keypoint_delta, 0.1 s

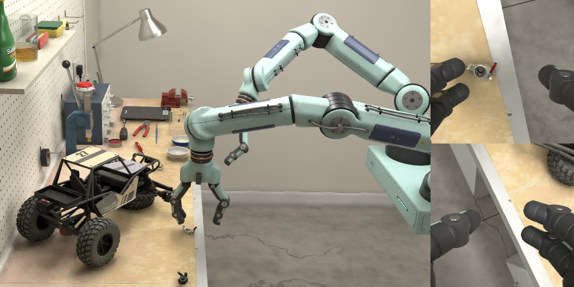R 46 722 1781, -40 79 -47, -88 -19 43, 45, tips 0 -35 177, 15 32 178, -15 33 178. L -11 805 1512, 0 100 2, 99 0 -11, 78, tips 0 51 177, 15 -49 178, -15 -49 178. Camera 860, 2 36 93, 100 -4 0

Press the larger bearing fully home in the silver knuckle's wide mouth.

R500500500504501498496499502t500500500i500500500m500500500 L504499500504497520512504483t500500500i500500500m500500500
